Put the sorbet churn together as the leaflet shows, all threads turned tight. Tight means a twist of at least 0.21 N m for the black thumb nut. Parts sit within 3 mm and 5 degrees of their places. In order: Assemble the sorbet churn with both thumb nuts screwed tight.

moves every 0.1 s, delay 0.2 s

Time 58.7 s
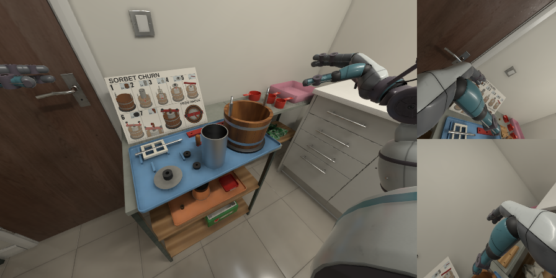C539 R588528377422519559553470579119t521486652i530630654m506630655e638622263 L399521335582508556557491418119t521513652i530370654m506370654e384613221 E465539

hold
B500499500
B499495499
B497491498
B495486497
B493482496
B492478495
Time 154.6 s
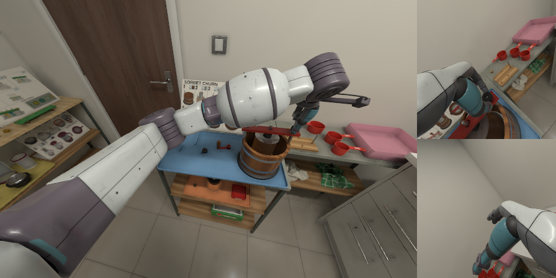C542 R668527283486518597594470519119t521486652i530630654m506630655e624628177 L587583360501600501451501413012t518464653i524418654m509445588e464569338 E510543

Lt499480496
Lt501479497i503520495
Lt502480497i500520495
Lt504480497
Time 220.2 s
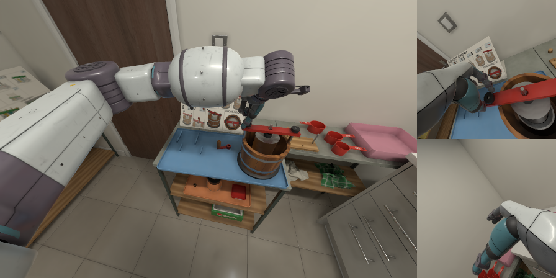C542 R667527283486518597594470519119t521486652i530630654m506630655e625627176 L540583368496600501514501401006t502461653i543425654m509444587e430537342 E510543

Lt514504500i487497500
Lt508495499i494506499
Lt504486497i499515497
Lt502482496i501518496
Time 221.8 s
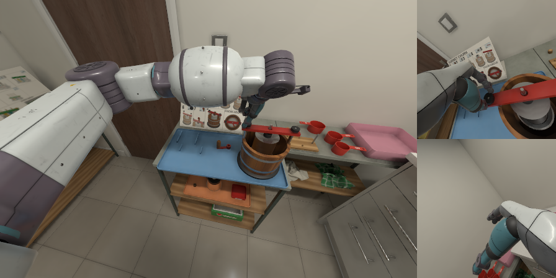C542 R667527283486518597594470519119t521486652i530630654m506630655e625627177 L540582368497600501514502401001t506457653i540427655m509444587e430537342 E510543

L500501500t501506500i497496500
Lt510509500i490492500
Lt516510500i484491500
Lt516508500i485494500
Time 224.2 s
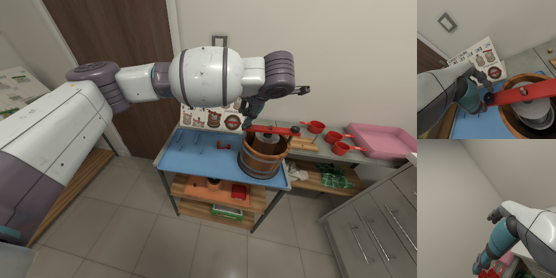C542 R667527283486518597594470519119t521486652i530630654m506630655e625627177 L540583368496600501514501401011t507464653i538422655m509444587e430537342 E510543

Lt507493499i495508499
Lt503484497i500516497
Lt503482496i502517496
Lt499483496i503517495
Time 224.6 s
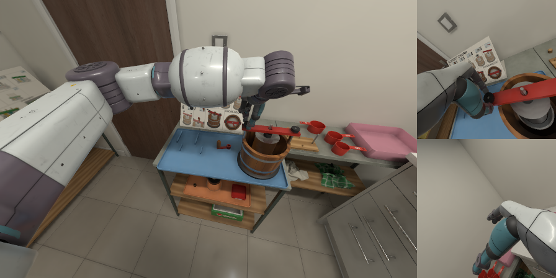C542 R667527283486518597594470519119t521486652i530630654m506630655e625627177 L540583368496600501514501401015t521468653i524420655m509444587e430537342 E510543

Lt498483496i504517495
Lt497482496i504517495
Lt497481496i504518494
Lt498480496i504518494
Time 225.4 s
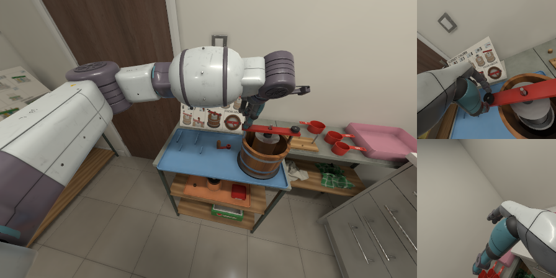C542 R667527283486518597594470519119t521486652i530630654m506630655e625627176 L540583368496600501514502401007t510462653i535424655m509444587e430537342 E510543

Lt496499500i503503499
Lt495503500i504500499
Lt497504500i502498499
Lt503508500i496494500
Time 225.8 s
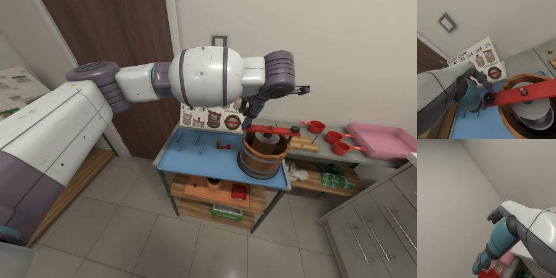C542 R667527283486518597594470519119t521486652i530630654m506630655e625627176 L540583368497600501514502401002t504458653i541427655m509444587e430537342 E510543

Lt512510500i489491500
L500500500t517509500i484492500
Lt515505500i486496500
Lt509497499i492504499
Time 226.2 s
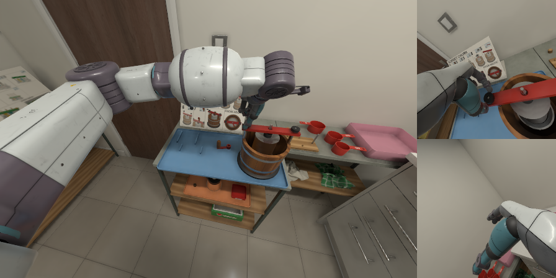C542 R667527283486518597594470519119t521486652i530630654m506630655e625627177 L540583368496600501514501401014t510466653i535419654m509444587e430537342 E510543

Lt504488498i498513498
Lt503482496i501518496
Lt499483496i503517496
Lt498483496
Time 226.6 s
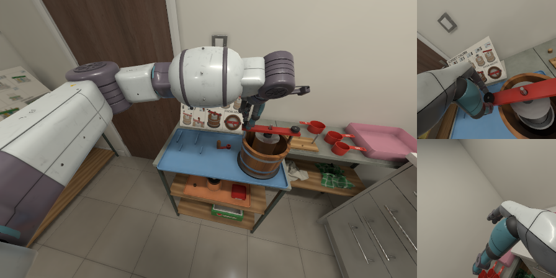C542 R667527283486518597594470519119t521486652i530630654m506630655e625627177 L540583368496600501514501401015t521467653i524421654m509444587e430537342 E510543

Lt498482496i504517495
Lt498481496i504517495
Lt498480496i505518494
Lt498479497i504519495
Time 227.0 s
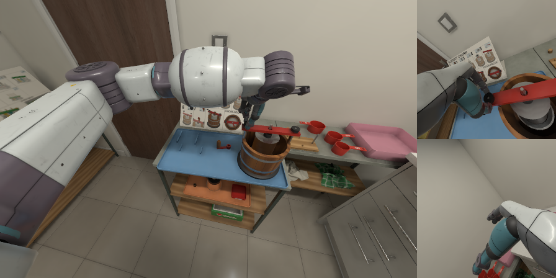C542 R667527283486518597594470519119t521486652i530630654m506630655e625627177 L540583368496600501514502401013t517466653i527422655m509444587e430537342 E510543

Lt500479497i503520495
Lt502480497
Lt504481497i497519494
Lt497498500i502503499
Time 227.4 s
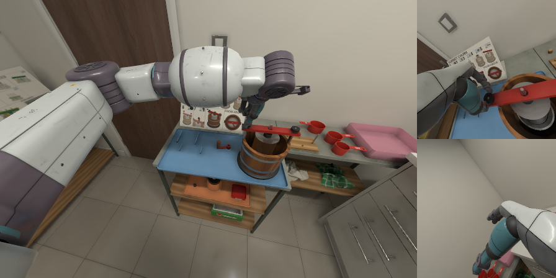C542 R667527283486518597594470519119t521486652i530630654m506630655e625627176 L540583368496600501514502401005t508460653i537425655m509444587e430537342 E510543

Lt496502500i504501499
Lt496503500i504499499
Lt500505500i499496500
Lt508509500i492492500
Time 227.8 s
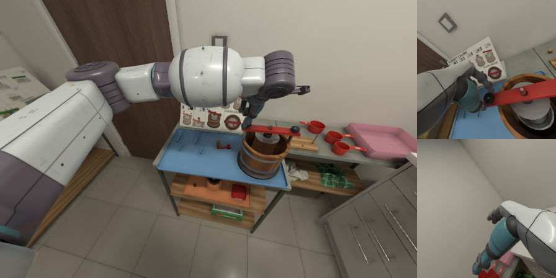C542 R667527283486518597594470519119t521486652i530630654m506630655e625627176 L540583368496600501514502401003t503459653i543427655m509444587e430537342 E510543

Lt516510500i485491500
Lt517508500i484494500
Lt511501500i489501500
Lt506491498i496510498
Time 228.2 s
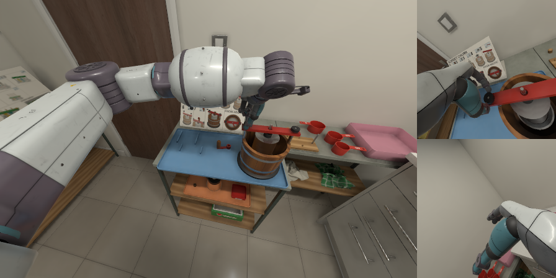C542 R667527283486518597594470519119t521486652i530630654m506630655e625627177 L540583368496600501514501401017t514468653i532418655m509444587e430537342 E510543

Lt503483497i501517496
Lt499482496i502517495
hold
Lt498482496i504517495
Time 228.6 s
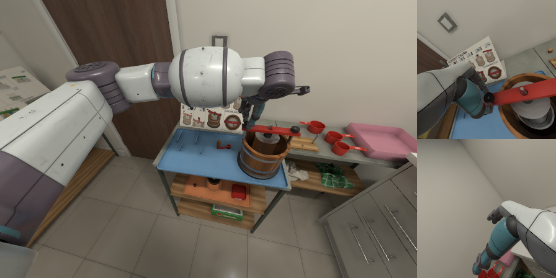C542 R667527283486518597594470519119t521486652i530630654m506630655e625627177 L540583368496600501514501401014t521467653i524421654m509444587e430537342 E510543

Lt498482496i505517495
Lt497481496i505518495
Lt498480496i504518495
Lt499479497i503519495
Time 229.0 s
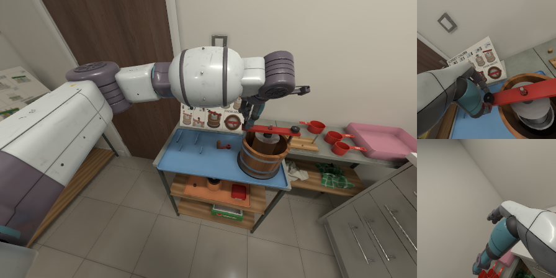C542 R667527283486518597594470519119t521486652i530630654m506630655e625627177 L540583368496600501514501401012t516466653i528422655m509444587e430537342 E510543

Lt501479497i502520495
Lt503480498i499520495
Lt496497500i503505499
Lt496500500i503501499
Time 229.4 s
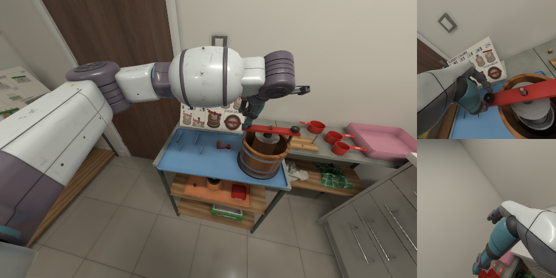C542 R667527283486518597594470519119t521486652i530630654m506630655e625627177 L540583368496600501514502401004t507459653i538426655m509444587e430537342 E510543

Lt496502500i504499499
Lt499503500i501498500
Lt505508500i494494500
Lt513510500i487491500
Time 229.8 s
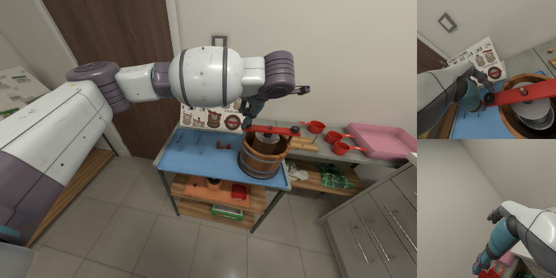C542 R667527283486518597594470519119t521486652i530630654m506630655e625627176 L540583368496600501514502401004t502459653i544426655m509444587e430537342 E510543

Lt517509500i484492500
Lt513504500i487497500
Lt508495499i494506499
Lt504486497i499515497
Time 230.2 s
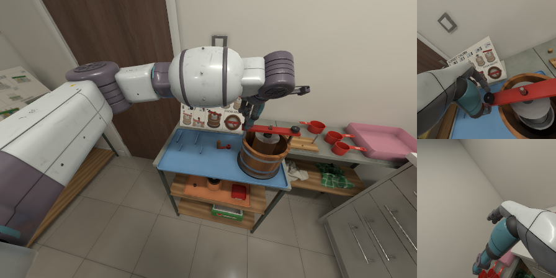C542 R667527283486518597594470519119t521486652i530630654m506630655e625627177 L540583368496600501514501401018t517469653i528417655m509444587e430537342 E510543

Lt503481496i501517496
Lt499482496i502517496
Lt498482496i503516495
Lt498482496i505517495
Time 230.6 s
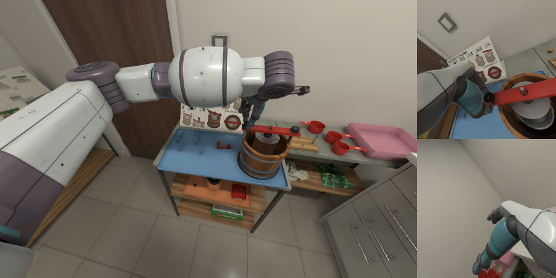C542 R667527283486518597594470519119t521486652i530630654m506630655e625627177 L540583368496600501514501401014t521467653i524421655m509444587e430537342 E510543

Lt498481496i505517495
Lt498480496i505518494
Lt499479496i503519494
Lt500479497i502519495
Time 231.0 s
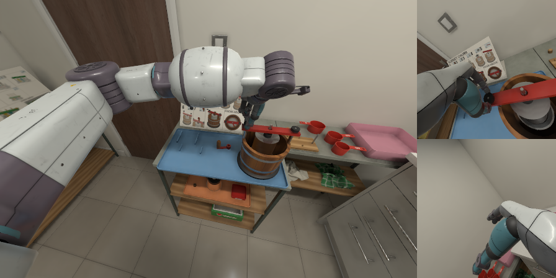C542 R667527283486518597594470519119t521486652i530630654m506630655e625627176 L540583368496600501514502401012t515465653i530422655m509444587e430537342 E510543

Lt502479497i499520495
hold
Lt496498500i503503499
Lt495502500i504500499
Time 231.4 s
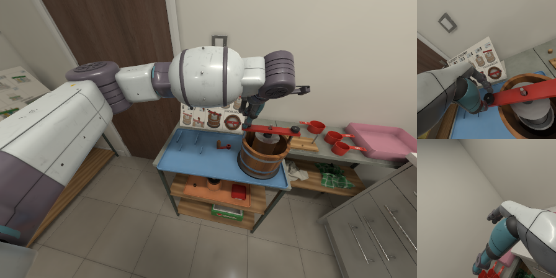C542 R667527283486518597594470519119t521486652i530630654m506630655e625627177 L540583368497600501514502401003t507459653i539426656m509444587e430537342 E510543

Lt496503500i503499499
Lt502506500i498496500
Lt510509500i490492500
Lt516510500i484491500
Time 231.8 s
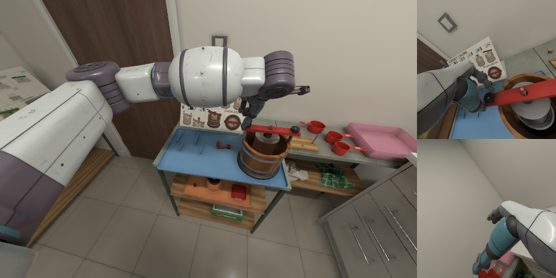C542 R667527283486518597594470519119t521486652i530630654m506630655e625627176 L540583368496600501514502401005t502460653i543426655m509444587e430537342 E510543

Lt516507500i485494500
Lt510499499i491502499
Lt505489498i497512498
Lt503482496i501518496
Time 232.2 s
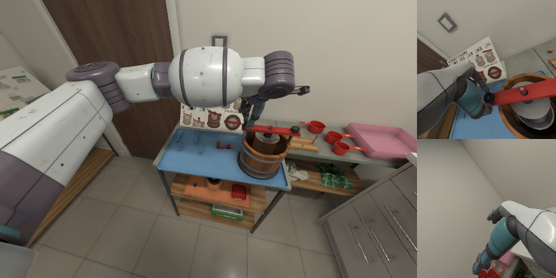C542 R667527283486518597594470519119t521486652i530630654m506630655e625627177 L540583368496600501514501401019t520470653i526417655m509444587e430537342 E510543

Lt499482496i503517496
hold
Lt498482496i504516495
Lt498481496i504517495
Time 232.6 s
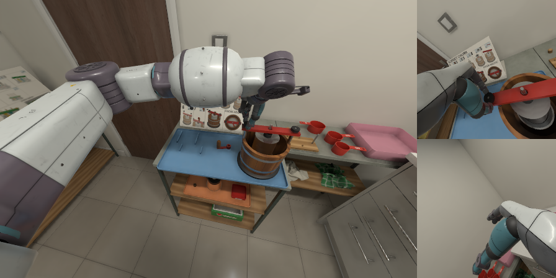C542 R667527283486518597594470519119t521486652i530630654m506630655e625627177 L540583368496600501514502401014t520467653i525422655m509444587e430537342 E510543

Lt498480496i505518494
Lt499479496
Lt500479497i502519495
Lt501479497i500519495
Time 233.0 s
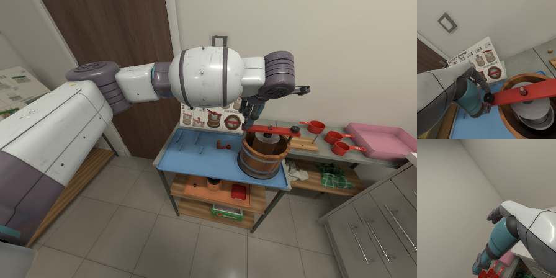C542 R667527283486518597594470519119t521486652i530630654m506630655e625627177 L540583368496600501514502401011t513464653i532423655m509444587e430537342 E510543

Lt503480497i499520495
L499501500t496496500i503505499
Lt496500500i504502499
Lt496502500i504499499
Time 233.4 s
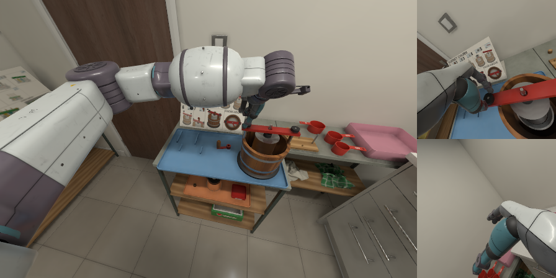C542 R667527283486518597594470519119t521486652i530630654m506630655e625627177 L540583368497600501514502401003t506458653i540427655m509444587e430537342 E510543

Lt499504500i500497500
Lt506508500i493493500
Lt514510500i486491500
Lt517508500i484493500
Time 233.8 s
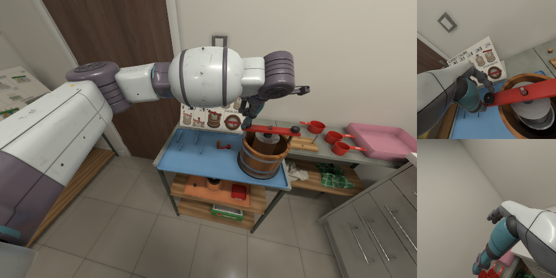C542 R667527283486518597594470519119t521486652i530630654m506630655e625627176 L540583368496600501514501401006t503461653i542425655m509444587e430537342 E510543

Lt512503499i488498499
Lt507493498i495508498
Lt504485497i500516497
Lt503481497i501517497
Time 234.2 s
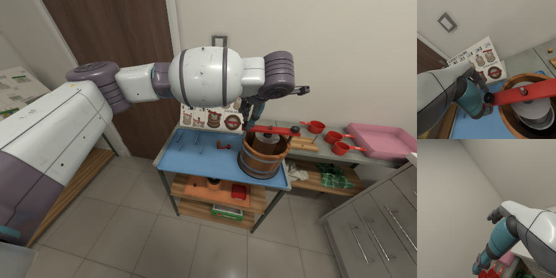C542 R667527283486518597594470519119t521486652i530630654m506630655e625627177 L540583368496600501514501401018t520469653i525418654m509444587e430537342 E510543

Lt499483497i502516496
Lt498482496i503516495
Lt498482496i505516495
L500501500t498481496i506517495
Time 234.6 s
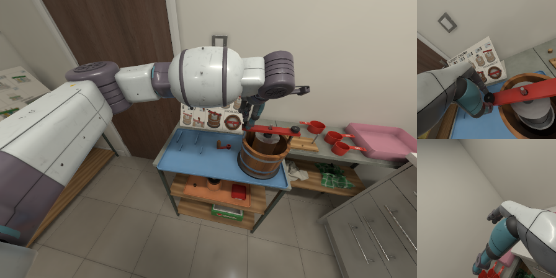C542 R667527283486518597594470519119t521486652i530630654m506630655e625627177 L540583368496600501514502401013t520467653i524422655m509444587e430537342 E510543

Lt498480496i505518495
Lt499479496i504519494
Lt501479497
Lt502479497i499519494
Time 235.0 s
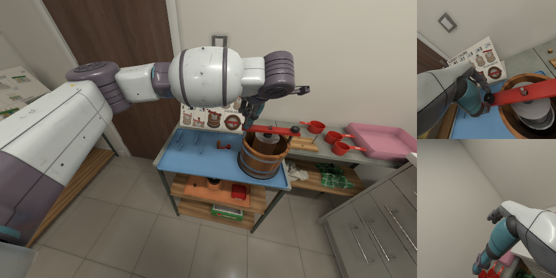C542 R667527283486518597594470519119t521486652i530630654m506630655e625627177 L540583368496600501514502401010t512464653i533423655m509444587e430537342 E510543

Li497519495
Lt496499500i503503500
Lt495502500i504500500
Lt497504500i502498499
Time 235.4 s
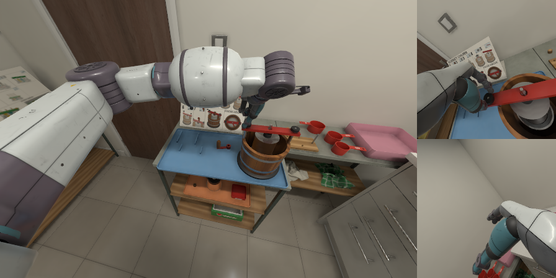C542 R667527283486518597594470519119t521486652i530630654m506630655e625627177 L540583368497600501514502401001t505457653i541428655m509444587e430537342 E510543

Lt503507500i496494499
Lt512510500i489491500
Lt517509500i484492500
Lt515505500i486496500
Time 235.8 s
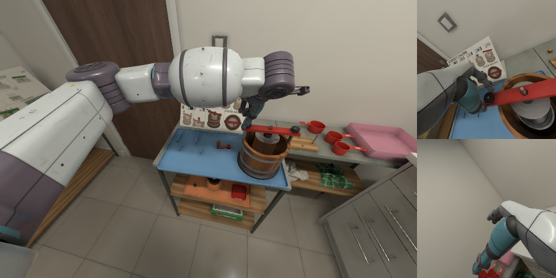C542 R667527283486518597594470519119t521486652i530630654m506630655e625627176 L540583368496600501514501401009t505463653i540423654m509444587e430538342 E510543

Lt509497499i492504499
Lt504488498i498513498
Lt503482496i501517496
Lt499482496i502517496
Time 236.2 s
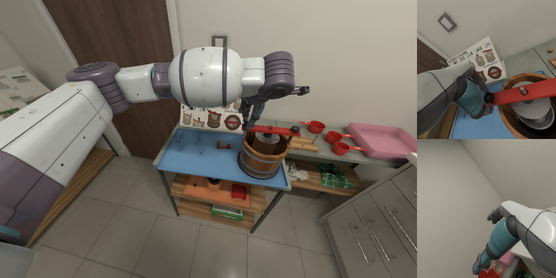C542 R667527283486518597594470519119t521486652i530630654m506630655e625627177 L540583368496600501514501401016t521468653i524420654m509444587e430538342 E510543

Li503516495
Lt498482496i504516495
Lt498481496i505517495
Lt498480496i506517495
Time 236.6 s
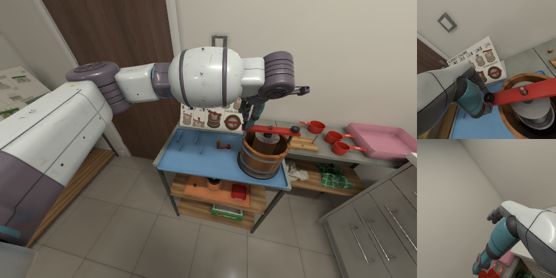C542 R667527283486518597594470519119t521486652i530630654m506630655e625627177 L540583368496600501514502401013t519466653i525422655m509444587e430538342 E510543

Lt499479497i505518495
Lt500479497i503519495
Lt502479497i500520495
hold
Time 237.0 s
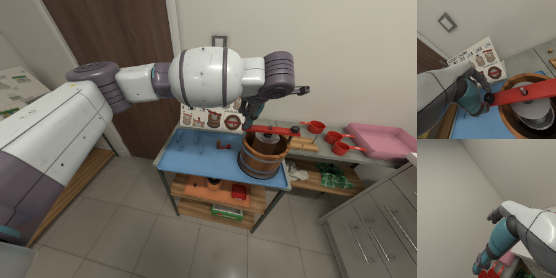C542 R667527283486518597594470519119t521486652i530630654m506630655e625627177 L540583368496600501514502401008t511462653i535424655m509444587e430538342 E510543

Lt497498500i502503499
Lt495501500i503500499
Lt495502500i503499499
Lt500505500i499496500
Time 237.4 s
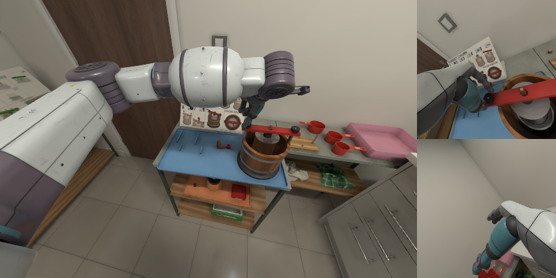C542 R667527283486518597594470519119t521486652i530630654m506630655e625627177 L540583368497600501514502401003t505458653i541427655m509444587e430537342 E510543

Lt509509500i492492500
Lt516510500i485491500
Lt517508500i484494500
Lt511501499i489500499
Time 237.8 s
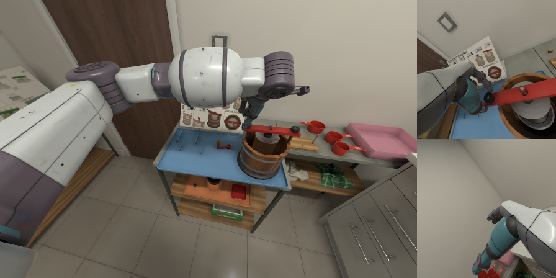C542 R667527283486518597594470519119t521486652i530630654m506630655e625627177 L540583368496600501514501401012t508465653i538421655m509444587e430538342 E510543

Lt506491498i496510498
Lt503483497i501517497
Lt499482496i502517496
Li503516496
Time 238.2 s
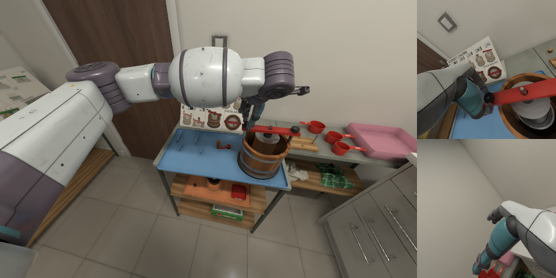C542 R667527283486518597594470519119t521486652i530630654m506630655e625627177 L540583368496600501514501401015t521467652i524421654m509444587e430538342 E510543

Lt498483496
Lt498482496i504517495
Lt498481496i505517495
Lt498480497i505518495
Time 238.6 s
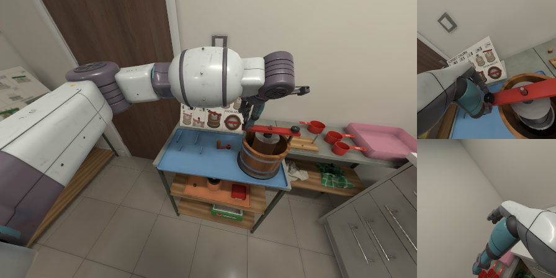C542 R667527283486518597594470519119t521486652i530630654m506630655e625627177 L540583368496600501514502401013t518466653i526422655m509444587e430538342 E510543

Lt499479497i503519495
Lt501479497i501519495
Lt503479497i499519494
Lt497496500i504505499
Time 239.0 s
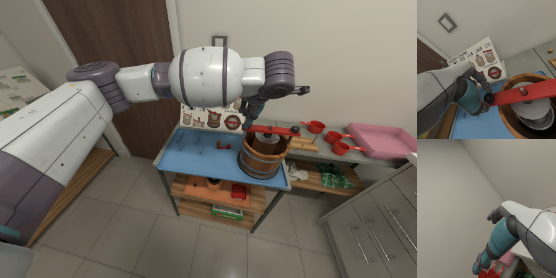C542 R667527283486518597594470519119t521486652i530630654m506630655e625627177 L540583368496600501514502401007t509462653i535424655m509444587e430537342 E510543

Lt496500500i503502499
Lt496502500i504499500
Lt498503500i501498500
Lt505507500i495494500
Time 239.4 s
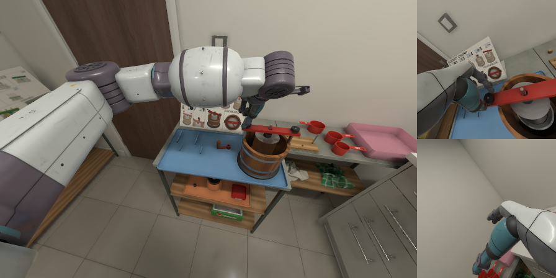C542 R667527283486518597594470519119t521486652i530630654m506630655e625627177 L540583368496600501514502401003t504459653i542427655m509444587e430537342 E510543

Lt513510500i487491500
Lt517509500i483492500
Lt514504499i487497499
Lt508495499i494506499
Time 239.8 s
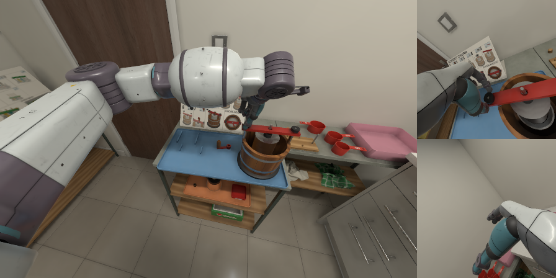C542 R667527283486518597594470519119t521486652i530630654m506630655e625627177 L540583368496600501514501401015t512467653i534419655m509444587e430538342 E510543

Lt503486497i499514497
Lt502482496i501517496
Lt499483496i503516495
Lt498483496i503516495
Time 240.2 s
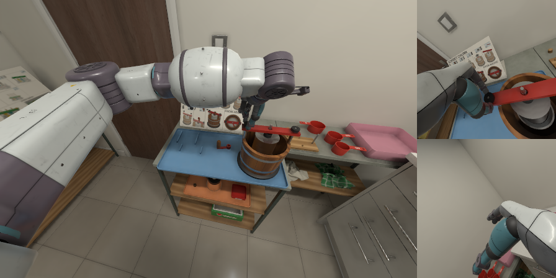C542 R667527283486518597594470519119t521486652i530630654m506630655e625627177 L540583368496600501514501401014t521467653i524421654m509444587e430538342 E510543

Lt498482496i504516495
Lt498481496i504517495
L500500500t498480496i505518495
Lt499480497i504519495
